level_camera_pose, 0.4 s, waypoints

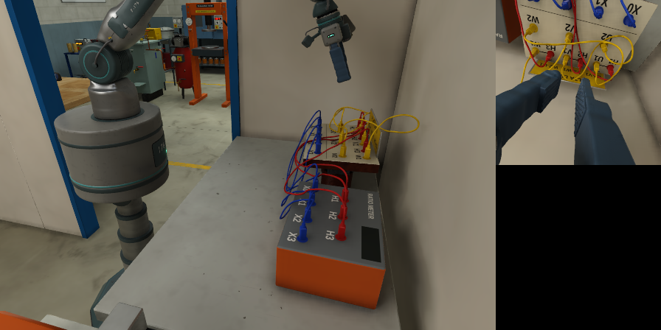R 277 191 920, 36 93 -10, 29 -1 96, 24. Base. Camera 532, -1 46 89, 100 2 0
R569548480536593490529499596024 B500500500

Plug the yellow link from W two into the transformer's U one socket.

R548540455535593492523500597024
